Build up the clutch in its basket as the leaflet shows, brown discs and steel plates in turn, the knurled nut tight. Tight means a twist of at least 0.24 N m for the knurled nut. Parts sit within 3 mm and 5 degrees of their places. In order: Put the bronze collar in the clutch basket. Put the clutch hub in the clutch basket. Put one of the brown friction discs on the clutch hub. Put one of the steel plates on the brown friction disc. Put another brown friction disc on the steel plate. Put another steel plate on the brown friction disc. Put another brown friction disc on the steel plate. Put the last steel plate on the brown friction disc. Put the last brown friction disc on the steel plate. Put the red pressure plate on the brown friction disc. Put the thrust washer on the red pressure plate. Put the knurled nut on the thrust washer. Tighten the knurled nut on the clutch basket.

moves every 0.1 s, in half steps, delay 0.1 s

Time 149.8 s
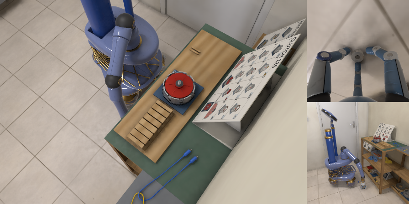C565 R435951408501600500592499460043t500472646i528514645m475514645e427811432

Rt500506498i488494497m507496498
Rt500502501i494497500m501499501
R500502498t500504500i495497500m504497499
R500498500t500507499i492496498m507495497
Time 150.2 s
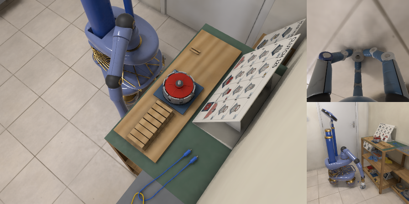C565 R435951408500600501591500460028t500477644i520511644m483510644e427811432

Rt500510497i490494497m510493495
R500500500i490494496
Ri490494496m510493495
hold
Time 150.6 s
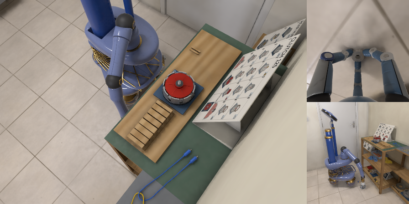C565 R435951408500600500592500460026t500478645i519511644m484509643e427811432

R500500500
Rt500510496m509492495
hold
hold
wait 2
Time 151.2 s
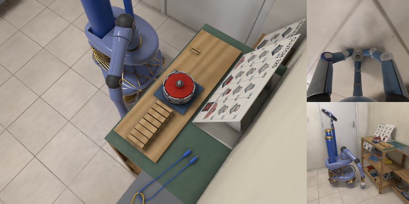C565 R435951408500600500592500460026t500478645i519511644m483509644e428811432

R500494500
R500488500
R500480500
R500474500
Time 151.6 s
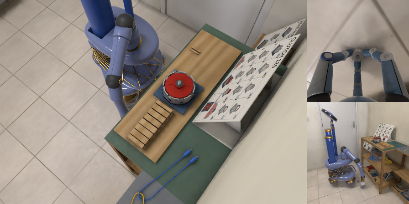C565 R435948408500600500592500460026t500478645i519511644m483509644e428808431

R500474500
R500478500t499510496i491493496m509492495
R500486500
R500492498
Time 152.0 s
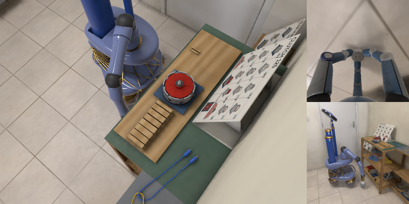C565 R435944408500600500592500460026t500478645i519511644m483509644e429803429

hold
hold
hold
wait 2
R500470500500490500500t499511496i492493496
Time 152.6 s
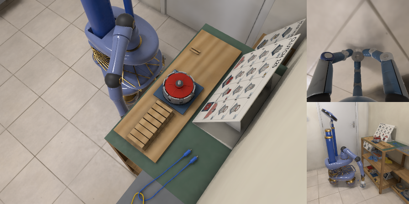C565 R435943408500600500592500460026t500478645i519511645m483508644e429802429

R500438500500482500500
R500416500500476500500
R500402500502472500500
R500394498502470500500
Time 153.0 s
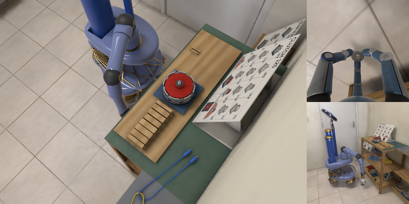C565 R435929408500600499597500474026t500478645i519511645m483508644e430790426

R500392498502470500500t499511495i493493497m509492495
R500392500502470498500
R500394500502468498500
R498394500502468500500e451410534
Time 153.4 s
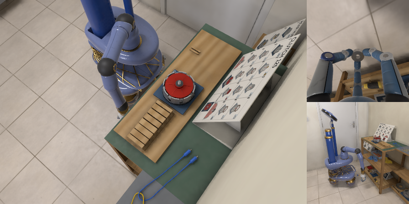C565 R435905408500600500600500497026t500478645i520510645m483508643e428766427

R500392500502470500500
R500392500502470498500
R500394500502470498500
R500392498502470498500
